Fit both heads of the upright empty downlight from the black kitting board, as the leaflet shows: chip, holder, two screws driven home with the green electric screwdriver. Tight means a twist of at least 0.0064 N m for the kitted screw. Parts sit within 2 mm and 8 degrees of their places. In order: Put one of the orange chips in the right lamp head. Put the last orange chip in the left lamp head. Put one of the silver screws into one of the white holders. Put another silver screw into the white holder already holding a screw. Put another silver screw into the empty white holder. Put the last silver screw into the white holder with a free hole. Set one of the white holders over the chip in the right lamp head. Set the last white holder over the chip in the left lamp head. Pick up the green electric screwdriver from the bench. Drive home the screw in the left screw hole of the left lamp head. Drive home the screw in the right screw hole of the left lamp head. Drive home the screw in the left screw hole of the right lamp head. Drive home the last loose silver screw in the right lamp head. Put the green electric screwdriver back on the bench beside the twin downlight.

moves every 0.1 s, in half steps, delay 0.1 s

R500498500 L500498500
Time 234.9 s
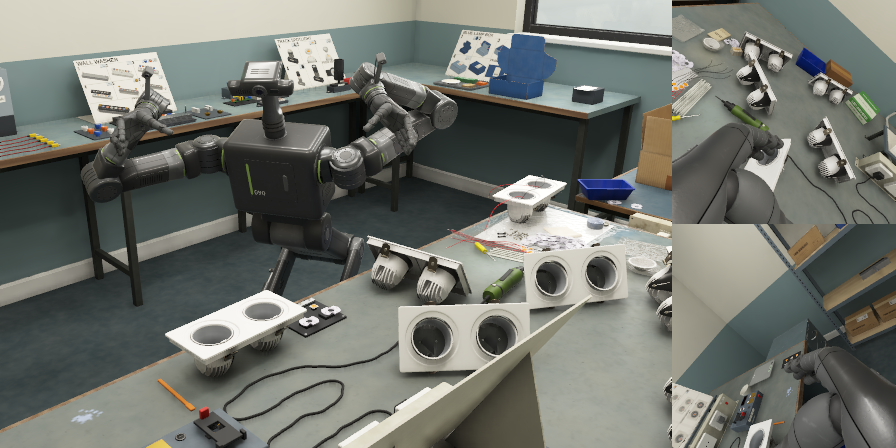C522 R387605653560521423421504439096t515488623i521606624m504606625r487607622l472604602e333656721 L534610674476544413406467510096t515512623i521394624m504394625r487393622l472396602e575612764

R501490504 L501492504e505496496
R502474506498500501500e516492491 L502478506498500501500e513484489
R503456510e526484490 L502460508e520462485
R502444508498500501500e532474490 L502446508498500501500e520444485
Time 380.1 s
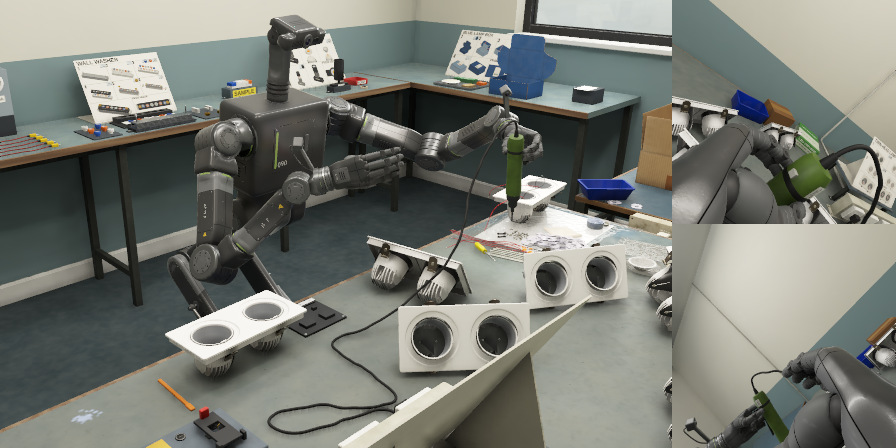C522 R530615651582485555549468419088t515496625i521598625m504600625r488599622l472600605e423687648 L609616663453520414412501548032t516478624i523431626m506431625r490457556l478458551e574647772

Rt500506501i500496501m500498500r500499500l500499501 L376462474489472504500
Rt500515501i500491501m500496500 L378464472489470504500
Rt500497499i500501500m500499500l500501500 L380462473487468504500t503477494
Rt500493499i500504499m500499500l500499500 L385462474487466504500
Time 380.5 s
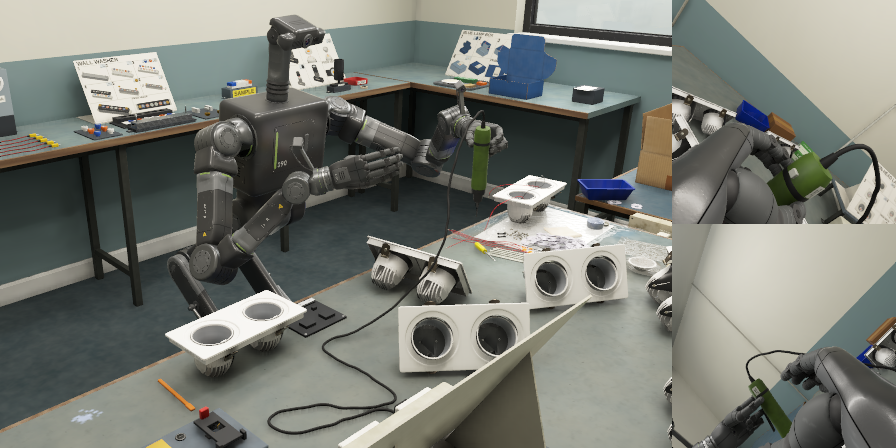C522 R529615651582485555549468419072t515507626i521591627m504597625r488598622l472598606e423687648 L587610657471513405404502529032t517478624i523430626m506431625r490457556l478458551e572652773

L385462476489466504500
L389464474489468504500
L396468476489470504500e453504391
L417474482492476502500
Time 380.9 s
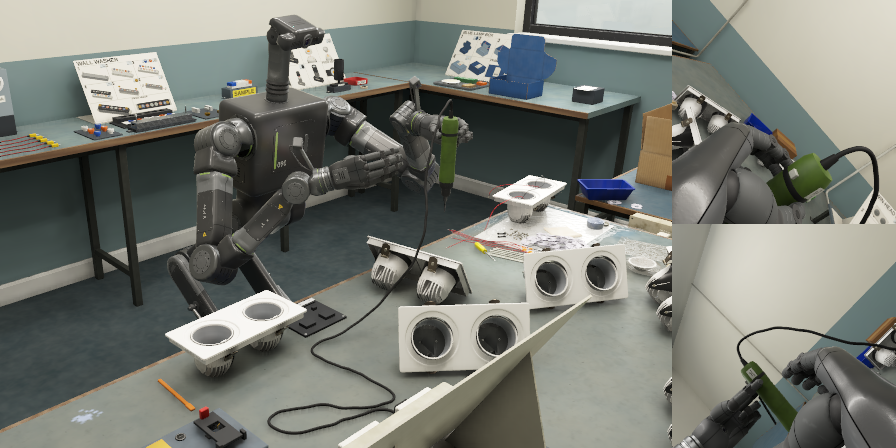C522 R529615651582485555549468419085t515497625i521597625m504597625r488598622l473594607e424687648 L566603652493505400400501508032t516478624i523431626m506431625r490457556l478458551e564660753

L442480489494484502500e478484444
L472488496e494486475
L490492501498498501500e502490493
hold
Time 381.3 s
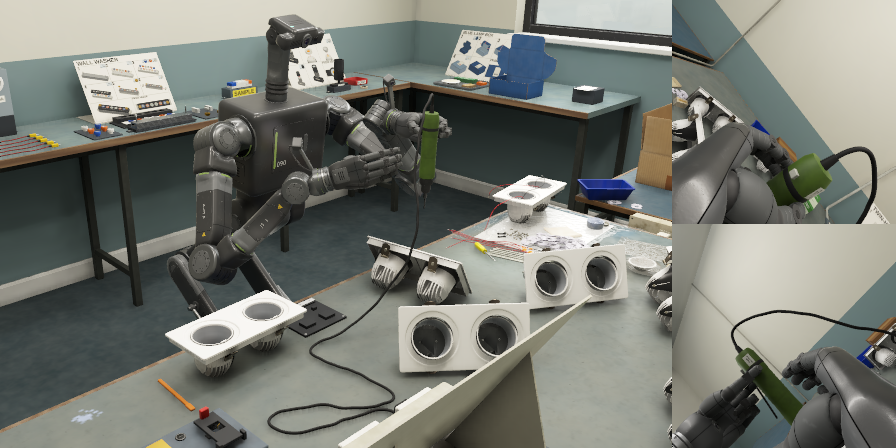C522 R529615651582485555549468419086t515496625i521597625m504597625r488598622l473594607e423687648 L556600650502501400400500498032t516478624i523431626m506431625r490457556l478458551e559658741

hold
hold
hold
hold
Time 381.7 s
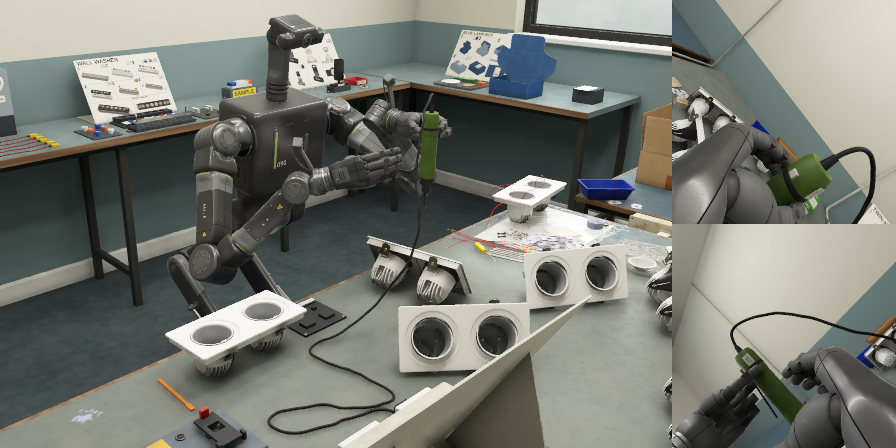C522 R529615651582485555549468419086t515496625i521597625m504597625r488598622l473594607e423687648 L556600650502501400400500498032t516478624i523431626m506431625r490457556l478458551e559657741

L501498504
L503498503
hold
hold
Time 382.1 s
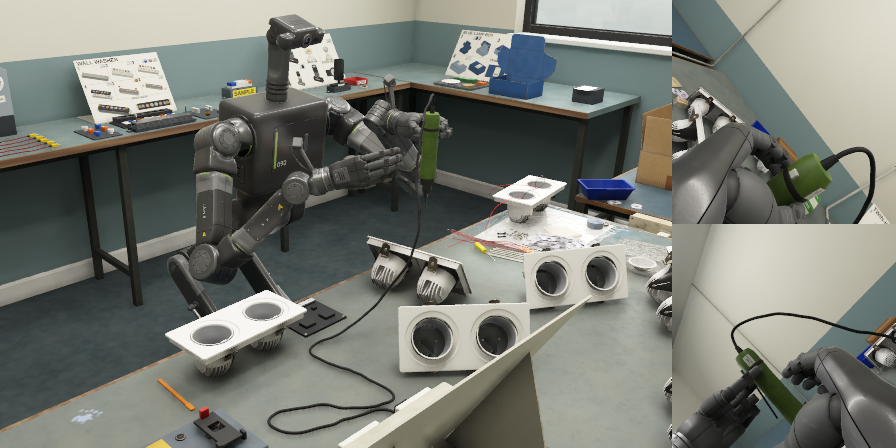C522 R529615651582485555549468419086t515496625i521597625m504597625r488598622l473594607e423687648 L557600650502501400400500498032t516478624i523431626m506431625r490457556l478458551e559658741

hold
hold
B500499500
B500494500
B500485500
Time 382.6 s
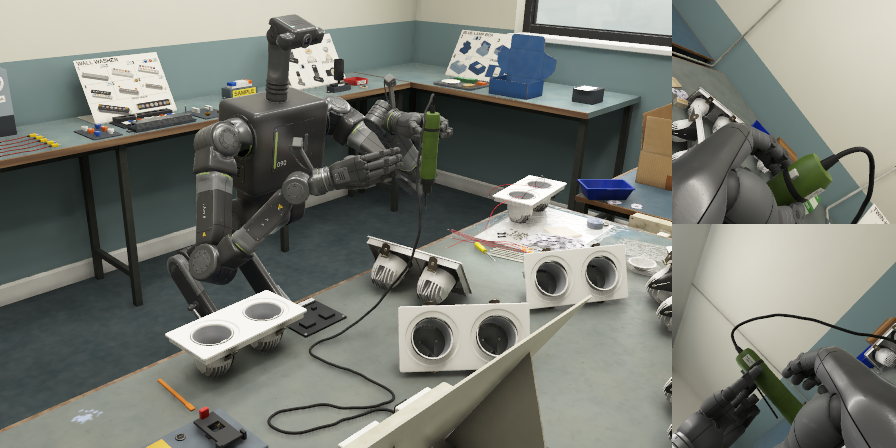C522 R529615651582485555549468419086t515496625i521597625m504597625r488598622l473594607e423687648 L557600650502501400400500498032t516478624i523431626m506431625r490457556l478458551e559658741

B501476500
B501468500
B501460499
L496496501500498500500 B501452499
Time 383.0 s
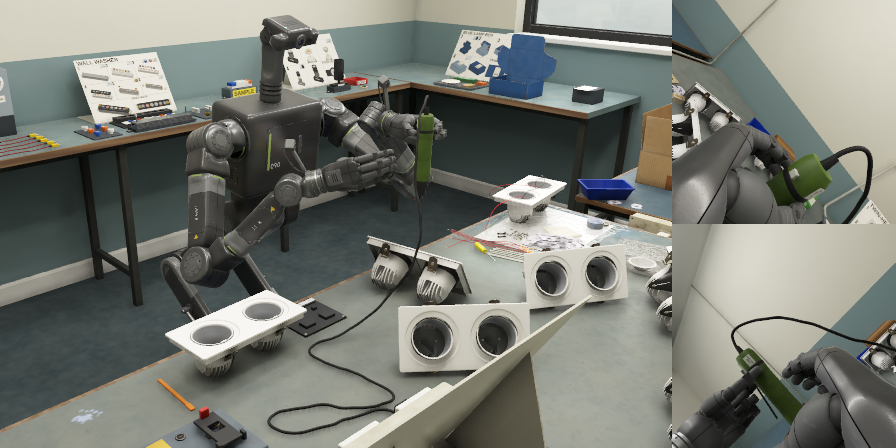C522 R523615643582485555549468419086t515496625i521597625m504597625r488598622l473594607e414687638 L550600642502501400400500498032t515478624i523431626m506431625r490457556l478458551e551658731

B501446500
L496496499 B501441500
B501437500
B501434499
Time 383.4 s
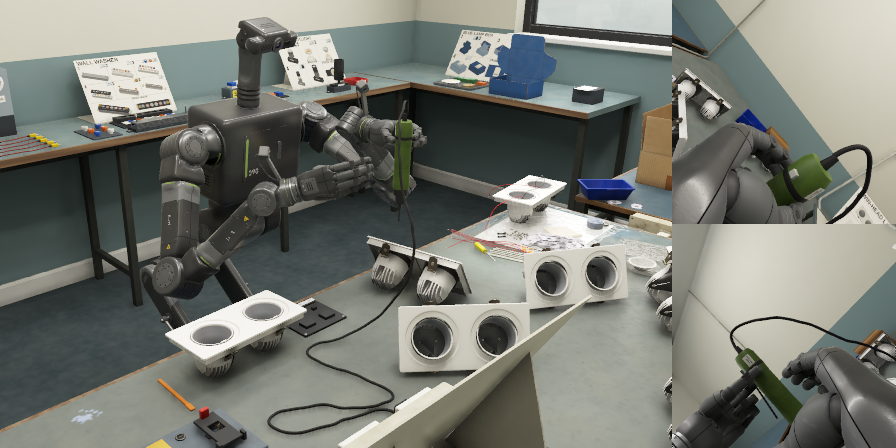C522 R509615628582485555549468419086t515496625i521597625m504597625r488598622l473595607e403687625 L537600627503501400400500497032t515478624i523431626m506431625r490457556l478458551e539657718

B501432499
B501431499
B502430500
B502433500
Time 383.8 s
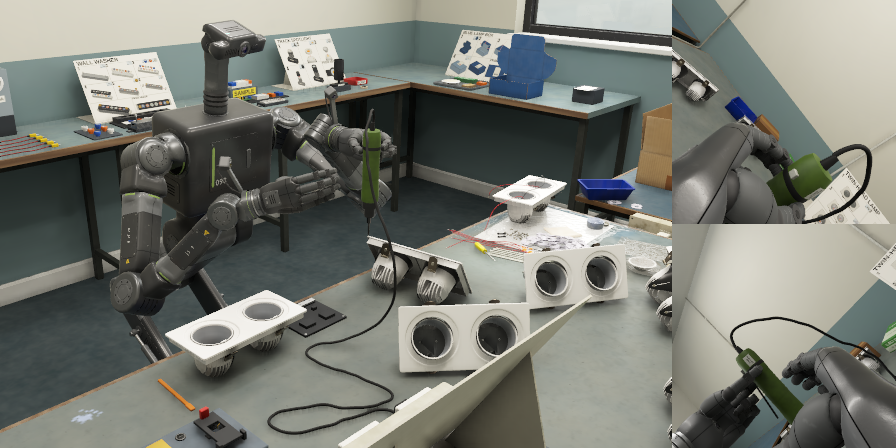C522 R490615607582485555549468419086t515496625i521597625m504597625r488598622l473595607e384687604 L518600606503501400400500497032t515478624i523431626m506431625r490457556l478458551e521658697

B501435499
B501439499
B501445500
B501450500
